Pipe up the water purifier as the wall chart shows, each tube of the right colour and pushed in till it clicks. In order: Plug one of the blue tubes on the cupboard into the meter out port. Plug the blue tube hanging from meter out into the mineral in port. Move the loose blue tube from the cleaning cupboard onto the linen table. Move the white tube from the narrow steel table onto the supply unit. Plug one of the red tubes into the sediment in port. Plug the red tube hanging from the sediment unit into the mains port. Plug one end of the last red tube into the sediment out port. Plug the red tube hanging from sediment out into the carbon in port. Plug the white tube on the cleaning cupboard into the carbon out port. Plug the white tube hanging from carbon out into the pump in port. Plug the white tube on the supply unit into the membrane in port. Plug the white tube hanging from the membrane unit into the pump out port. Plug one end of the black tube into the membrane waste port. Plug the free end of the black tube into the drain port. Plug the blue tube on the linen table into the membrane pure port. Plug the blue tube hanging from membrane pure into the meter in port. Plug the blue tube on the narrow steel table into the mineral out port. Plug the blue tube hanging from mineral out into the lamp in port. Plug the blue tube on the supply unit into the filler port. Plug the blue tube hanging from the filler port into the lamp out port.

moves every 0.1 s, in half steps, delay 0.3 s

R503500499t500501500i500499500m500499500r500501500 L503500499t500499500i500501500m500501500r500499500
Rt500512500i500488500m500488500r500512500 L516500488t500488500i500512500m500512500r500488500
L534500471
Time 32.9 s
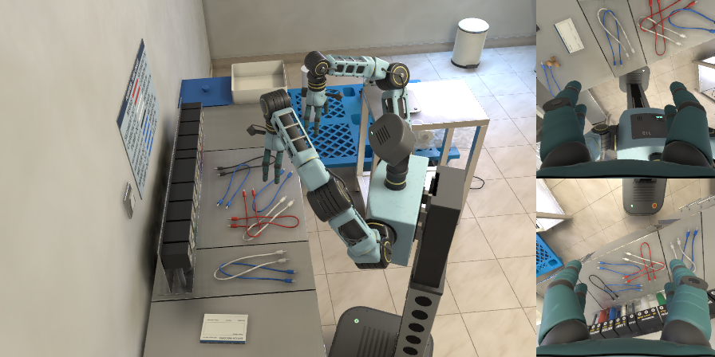C542 R526758607500600500465500406112t519434631i519566631m481566631r481434631e594731628 L492746534500600500535500594111t519566631i519434631m481434631r481566631e525729476

R502498496t500511500i500489500m500489500r500511500 L549498456t500489500i500511500m500511500r500489500
Rt500510499i500490499m500490499r500510499 L558498450t500489500i500511500m500511500r500489500
Rt500511500i500490500m500490500r500510500 L558498450t500489500i500511500m500511500r500489500
Rt500511500i500489500m500489500r500511500 L557498451t500489500i500511500m500511500r500489500e528502445
Rt500512500i500489500m500489500r500511500 L545498463t500489500i500511500m500511500r500489500
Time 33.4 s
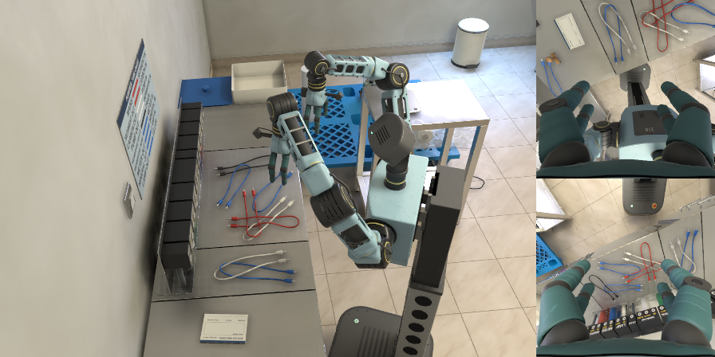C542 R526758607500600500465500406090t519447631i519554632m481554632r481446632e594731628 L498746529500600500535500594091t519553631i519446631m481446631r481554631e527728470

Rt500512500i500489500m500489500r500511500 L528498479t500489500i500511500m500511500r500489500
Rt500512500i500489500m500489500r500511500 Lt500489500i500511500m500511500r500489500
Rt500512500i500489500m500489500r500511500 Lt500488500i500511500m500511500r500489500
Rt500512500i500488500m500488500r500512500 Lt500488500i500512500m500512500r500488500
Rt500505500i500488500m500488500r500512500 Lt500494500i500512500m500512500r500488500
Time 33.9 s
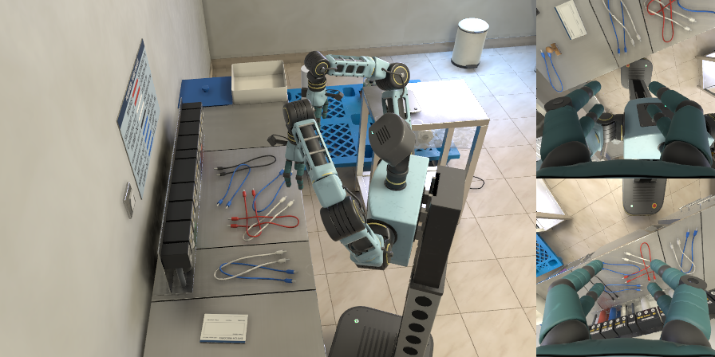C542 R526758606500600500465500406057t519465631i519539631m481539631r481461631e594731628 L507746521500600500535500594058t519536631i519461632m481461632r481539632e532729459

Rt500505500i500494500m500494500r500506500 Lt500494499i500506499m500506499r500494499
Ri500494500m500494500r500506500 Li500506499m500506499r500494499
R506498497t500506499i500493498m500493498r500507498 L505498496t500494499i500507498m500507498r500493498
Rt500501499i500498499m500498499r500502499 Lt500499500i500503500m500503500r500497500
Rt500500499i500499500m500499500r500501500 Lt500494498i500510497m500510497r500490497
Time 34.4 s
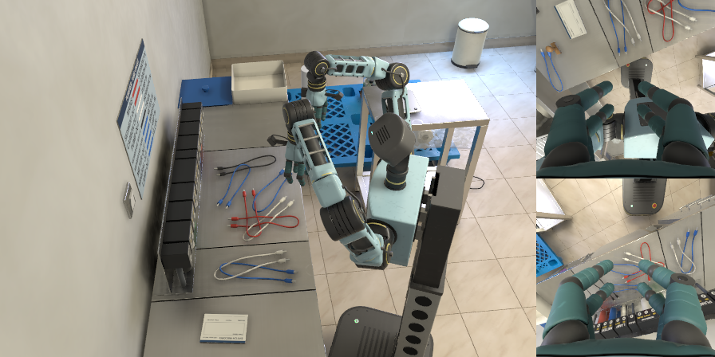C542 R526758606500600500465500406031t519477631i519525632m481525632r481475632e594731628 L507746521500600500535500594031t519523631i519476631m481476631r481524631e532729459

Rt500498500 Lt500501501i500499501m500499501r500501501
hold
Rt500500501 L503500499t500503501
R503498499
R503492499 L503492499e504492502
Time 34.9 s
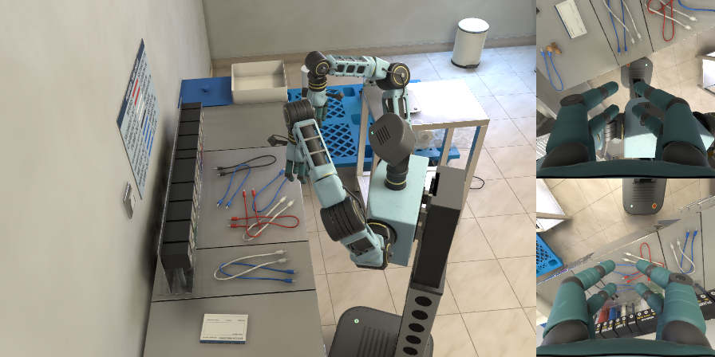C542 R527758606500600500465500406026t519479630i519521631m481521631r481479631e594731628 L507746521500600500535500594020t519519630i519482630m481482630r481518630e532729459

R503480499e498482499 L503480499e504480502
R503466499e499466502 L503464499e502464501
R503452499e498454499 L503452499e499454502
R503438499e497448496 L503440499e499448506
R503438499e496448495 L503438499e499448506
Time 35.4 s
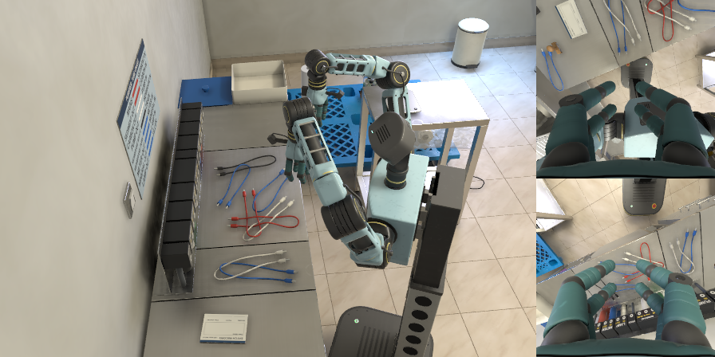C542 R526756606500600500465500406026t519479631i519521631m481521631r481479631e594730628 L507744521500600500535500594025t519521631i519479631m481479631r481521631e532727459

R503444499e497448496 L503444499e500448504
R503450499e498450499 L503448499e500450500
R503450499e500450500 L503450499e500450500
R503450499e499450502 L503450499e498450499
R503448499e498448499 L504448497e498450499
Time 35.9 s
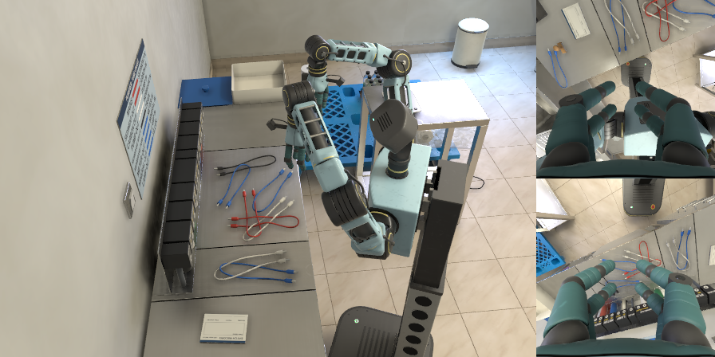C542 R527743606500600500465500406026t519479631i519521631m481521631r481479631e594719628 L507731521500600500535500594025t519521631i519479631m481479631r481521631e532716460

R501446498e498448499 L504448497e500450500
R502448496e498450499 L503448499e500450500
R504450497e497450501 L503450499e499450502
R503450499e499450502 L503450499e497450501
R503454499e501450503 L503456499e499450497
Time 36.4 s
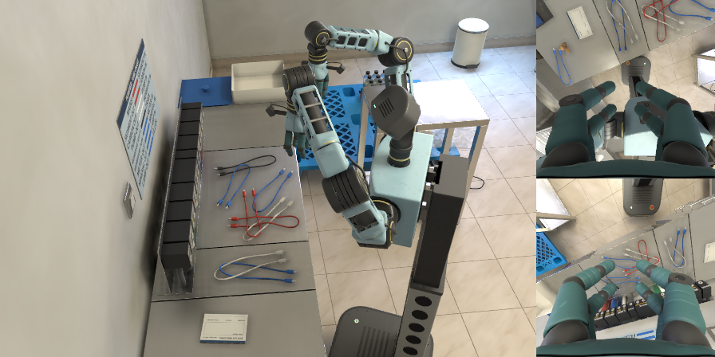C542 R526731606500600500465500406026t519479631i519521631m481521631r481479631e594707628 L507719521500600500535500594025t519521631i519479631m481479631r481521631e532705460

R503466499e502456505 L503466499e499456493
R503482499
hold
hold
hold
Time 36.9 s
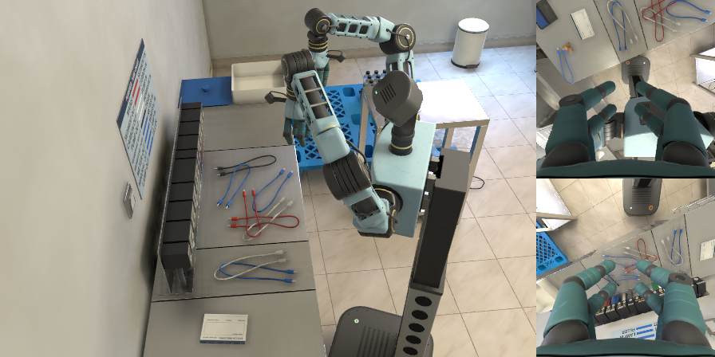C542 R527722606500600500465500406026t519479631i519521631m481521631r481479631e594696628 L507710521500600500535500594025t519521631i519479631m481479631r481521631e532694460

B500499501
B499494506
B498488514
B498481523
B498474530
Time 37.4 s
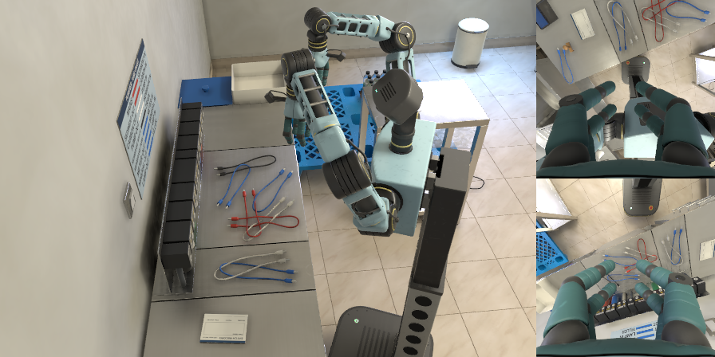C542 R526722606500600500465500406026t519479631i519521631m481521631r481479631e594695628 L507710521500600500535500594025t519521631i519479631m481479631r481521631e532692459

B497468537
L503498506 B496462544
B496456550
B496452556
B496448560
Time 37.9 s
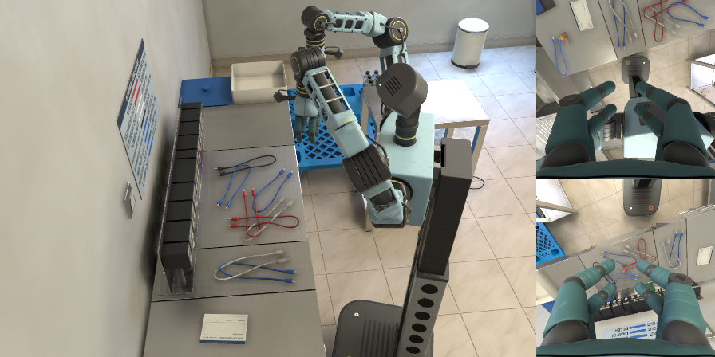C542 R524722610500600500476500403026t519479631i519521631m481521631r481479631e590695639 L515710523500600500524500597025t519521631i519479631m481479631r481521631e544692464

B496444564
B496441568
B496439571
B496437573
B495436574
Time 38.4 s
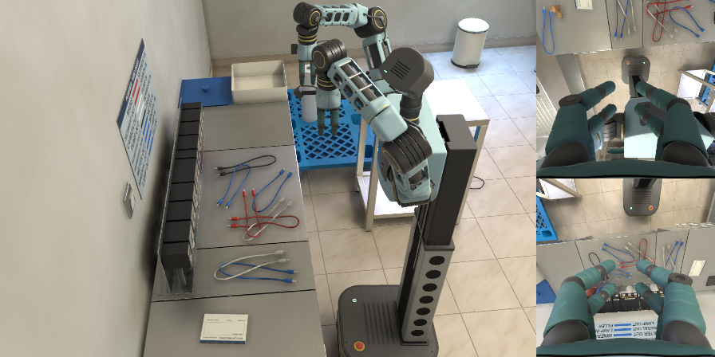C542 R518721619500600500499500400026t519479631i519521631m481521631r481479631e576695660 L529710532500600500501500600025t519521631i519479631m481479631r481521631e570692480

B495436574
B496437572
B496438571
B496441568
B496444565
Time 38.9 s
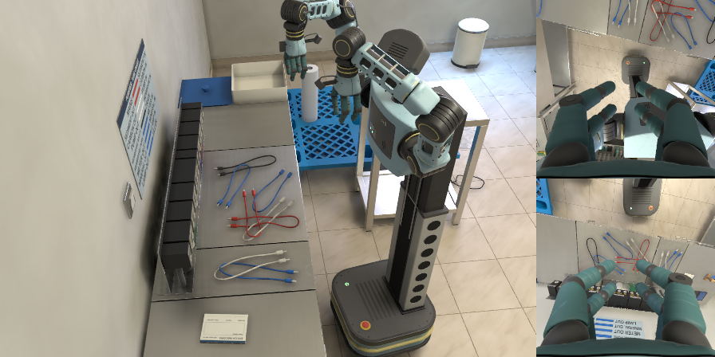C542 R508722627500600500527500404026t519479631i519521631m481521631r481479631e553695683 L543710547500600500473500596025t519521631i519479631m481479631r481521631e597692508

B496447561
B496451556
B496457550
B497462544
B497468538
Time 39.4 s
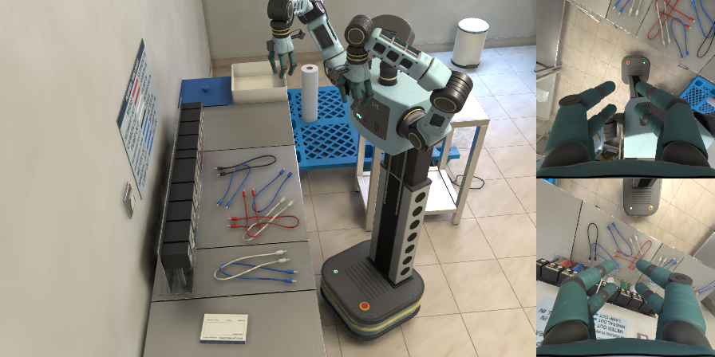C542 R497722632500600500550500413026t519479631i519521631m481521631r481479631e526695697 L551710563500600500450500587025t519521631i519479631m481479631r481521631e613692540

B497474531
B498480523
B499487515
B499494507
hold
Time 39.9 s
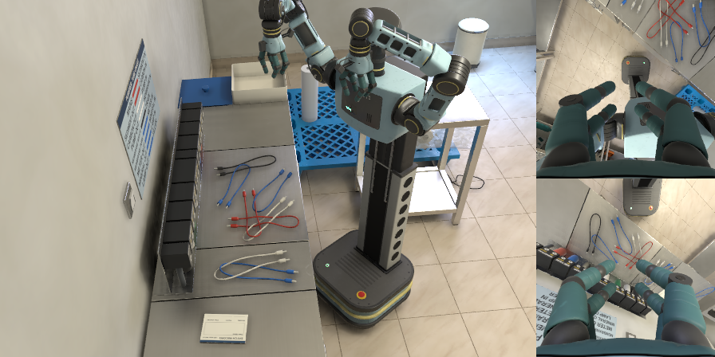C542 R491722634500600500562500422026t519479631i519521631m481521631r481479631e508695702 L554710573500600500438500578025t519521631i519479631m481479631r481521631e620692561

hold
hold
hold
hold
hold
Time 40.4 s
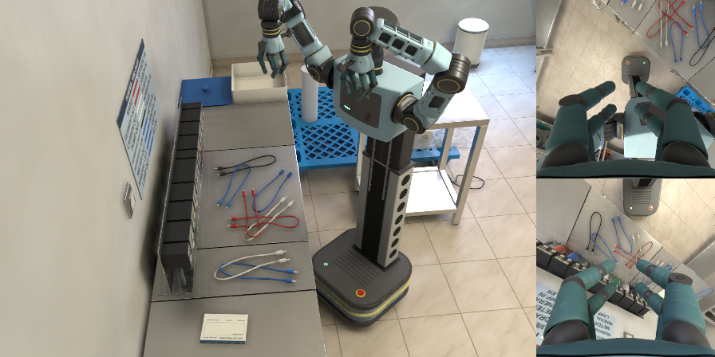C542 R490722633500600500564500423026t519479631i519521631m481521631r481479631e505695703 L555710574500600500436500577025t519521631i519479631m481479631r481521631e620692565

R502500501498500499500
R504502497495502497500
R504508493488504493500e503502515
R501512489478508490500e506504526
R499516486468512484500e508506539
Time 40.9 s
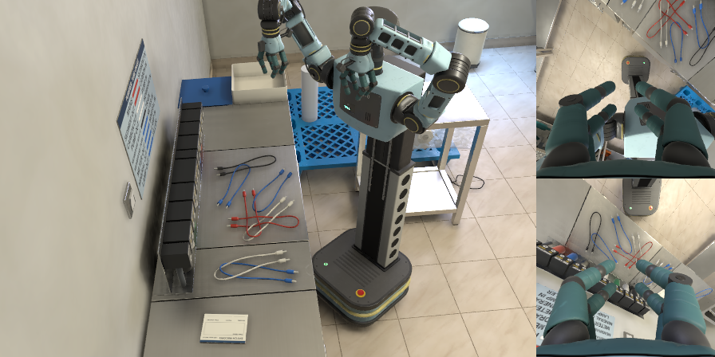C542 R490722633500600500564499423026t519479631i519521631m481521631r481479631e505695703 L554710574500600500436500577025t519521631i519479631m481479631r481521631e620692565

R497516480457516479500e510512549
R495512472447522473500e511516559
R492506466435528464500e512524566
R482496463426538459500e511532575
R468486462419546453500e510542581
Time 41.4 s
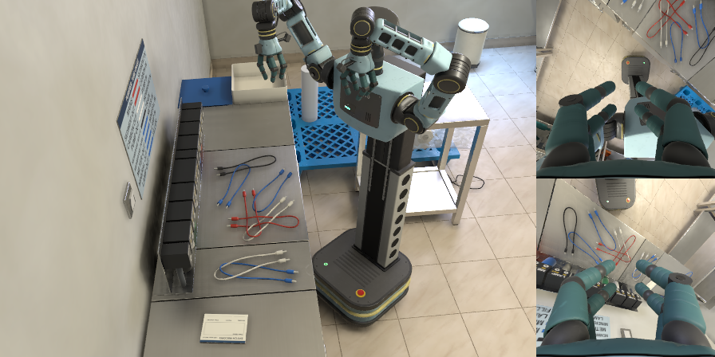C542 R490725629510597477556475421026t519479631i519521631m481521631r481479631e506696709 L555710574500600500436500577025t519521631i519479631m481479631r481521631e620692565

R452474467412558444500e509550583
R431468476409568438500e508562584
R408472493411578430500e506572581
R389492511418586421500e500582575
R377526528428592412500e494588565
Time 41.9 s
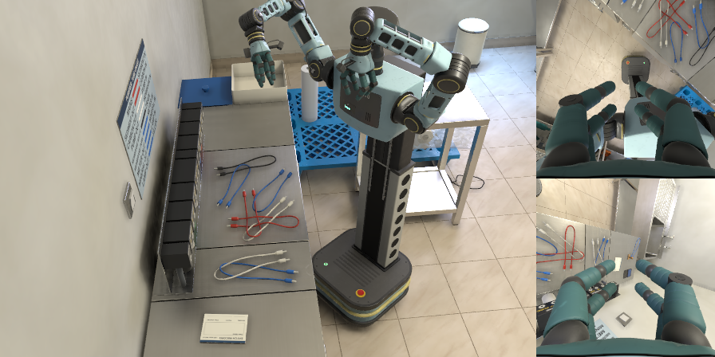C542 R483722619520559422512419442026t519479631i519521631m481521631r481479631e509703726 L555710574500600500436500577025t519521631i519479631m481479631r481521631e620692565

R380574539444594403500e488594555
R402632542462592395500e483594543
R435680539483586390500e477590529
R459708541504582393500e468582512
R484722546526574395500e460576498
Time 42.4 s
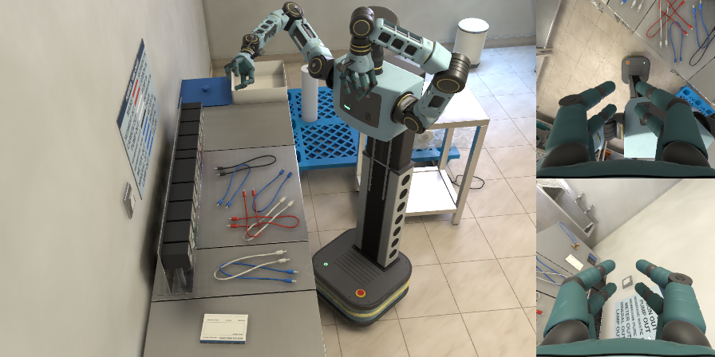C542 R456726623475506403438422511026t519479631i519521631m481521631r481479631e509721742 L554710574500600500436500577025t519521631i519479631m481479631r481521631e620692564

R513722551540564399500e455566486
R550714555553552404500e452560480
R586696559561538410500e452560476
R613668565568524419500e455552470
R628634566567512428500e456546469
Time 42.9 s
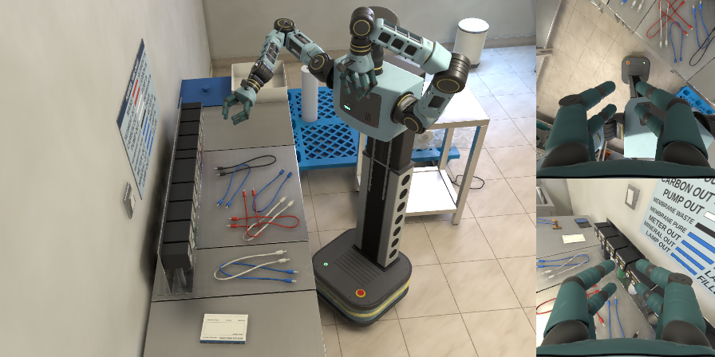C542 R449773634444548433418481555026t519479631i519521631m481521631r481479631e502740745 L554710574500600500436500577025t519521631i519479631m481479631r481521631e620692565

R627602568566502438500e461542467
R617572565560496449500
R600548560554492457500
R579530551543492467500
R556516540532492474500
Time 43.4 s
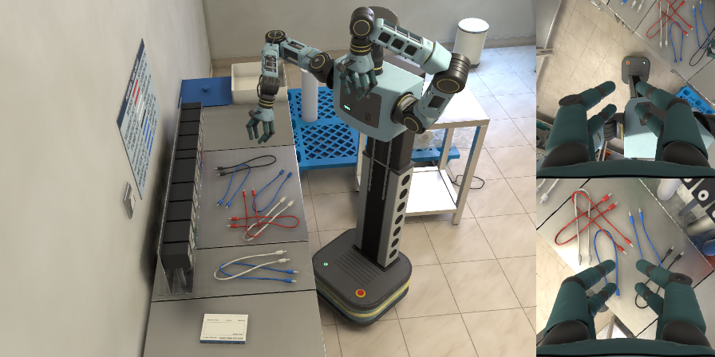C542 R474807649478594474422499562026t519479631i519521631m481521631r481479631e493750739 L554710574500600500436500577025t519521631i519479631m481479631r481521631e620692565

R535508524520494484500
R518502512
hold
hold
hold
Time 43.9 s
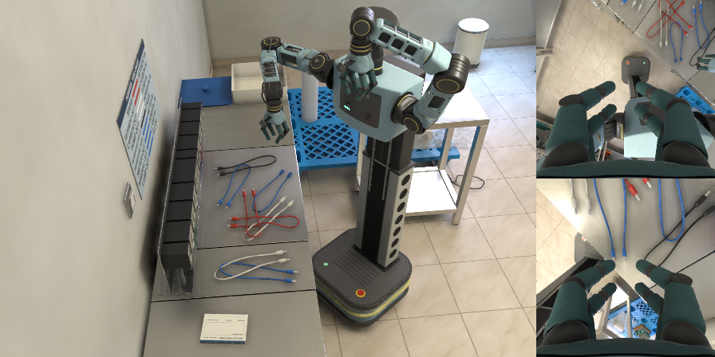C542 R488813658500600499418500557026t519479631i519521631m481521631r481479631e489755735 L554710574500600500436500577025t519521631i519479631m481479631r481521631e620693565

hold
hold
R500498500
R501498498
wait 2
R502500501
hold
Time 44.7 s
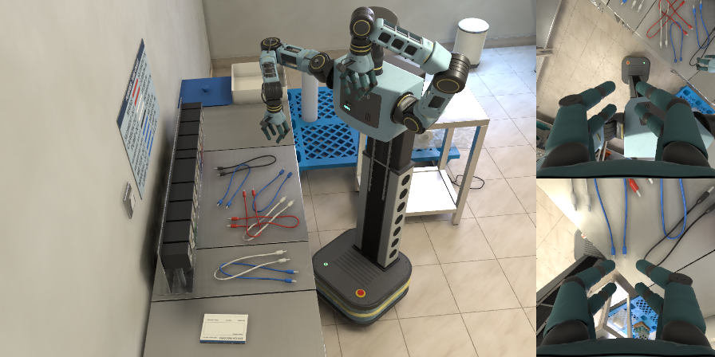C542 R489813658501600500418500557026t519479631i519521631m481521631r481479631e488755735 L554710574500600500436500577025t519521631i519479631m481479631r481521631e620693565

hold
R502526501
R503556499
R504592500
R504612502499500502500
R504624502
R504624502
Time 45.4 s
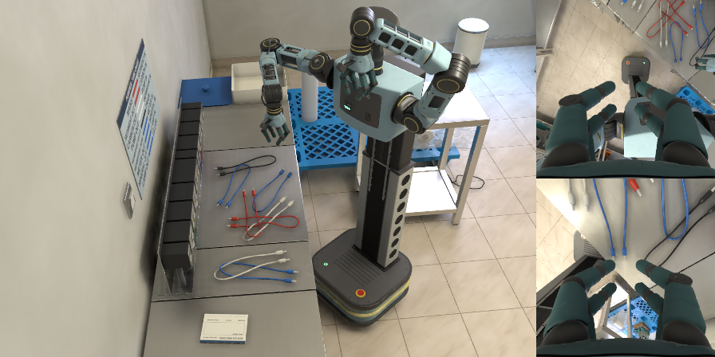C542 R489817658501600500418500557026t519479631i519521631m481521631r481479631e488757734 L555710574500600500436500577025t519521631i519479631m481479631r481521631e620693565

R505610503
R505590503
R504554500
R504524500
hold
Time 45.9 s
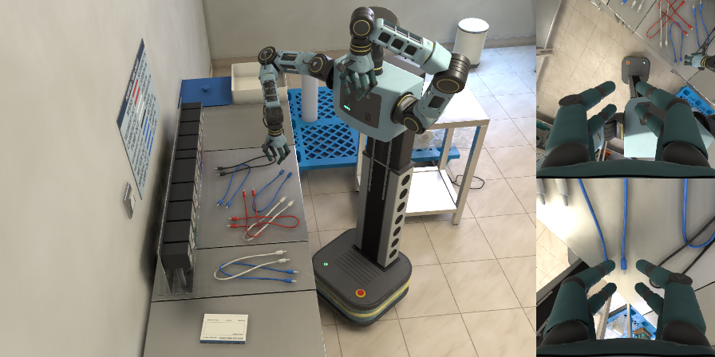C542 R489844658501600501418500557026t519479631i519521631m481521631r481479631e487766731 L554710574500600500436500577025t519521631i519479631m481479631r481521631e620693565

hold
hold
R504518497500498500500
R504536493500494500500
R505548491
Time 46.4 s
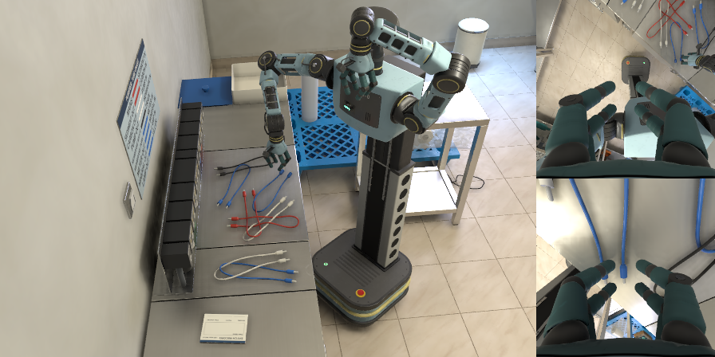C542 R489851659500600500418500557026t519479631i519521631m481521631r481479631e487769730 L554710574500600500436500577025t519521631i519479631m481479631r481521631e620693565

R505550496499494502500
R503550499
R504548500
R502532501
hold
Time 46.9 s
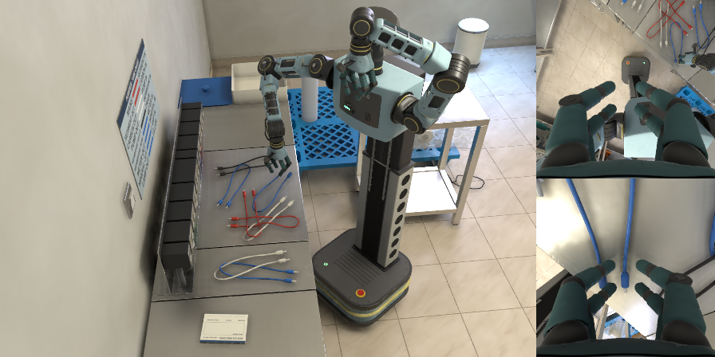C542 R489858657500600500416500555026t519479631i519521631m481521631r481479631e487773727 L554710574500600500436500577025t519521631i519479631m481479631r481521631e620693565

R502510501
Rt500499500
Ri500499500m500499500
Rt500504500i500495500m500495500r500504500
hold
